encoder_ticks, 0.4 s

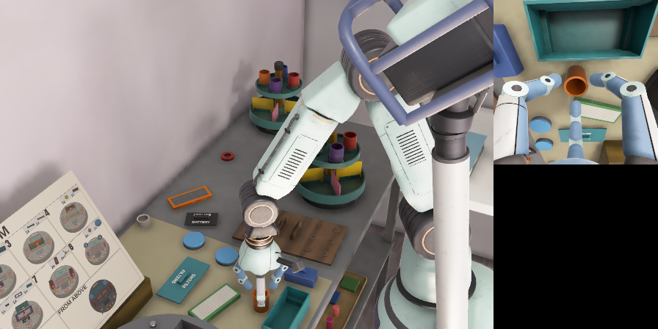R joints -22 9 132 -8 30 -22, 297 128 58, 0 0 -100, 64 77 0, 46, tips 0 -31 146, 27 15 147, -27 15 147. Torso joints 222. Base. Camera -8 947 1025, 30 -76 -58, -94 -35 -3
1796,2147,3551,1960,2394,1800,46,0,-31,146,27,15,147,-27,15,147,222,0,0,2048

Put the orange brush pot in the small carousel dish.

1798,2168,3557,1954,2368,1805,46,0,-32,146,27,15,147,-27,16,147,222,0,0,2048
